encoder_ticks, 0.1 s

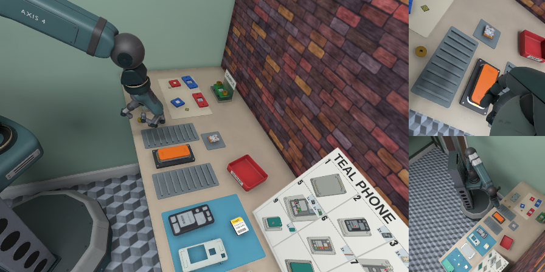R joints 64 6 108 54 0, 258 -376 135, -19 39 -90, 39 -81 -43, 30, tips 16 16 107, 16 78 108, 6 44 74. Torso joints 470. Base. Camera -189 -675 665, 67 15 -72, 36 -92 15
2779,2117,3282,2663,2050,30,16,16,107,16,78,108,6,44,74,470,0,0,2048

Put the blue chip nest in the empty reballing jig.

2779,2116,3283,2663,2051,30,16,15,107,15,79,107,6,44,75,470,0,0,2115
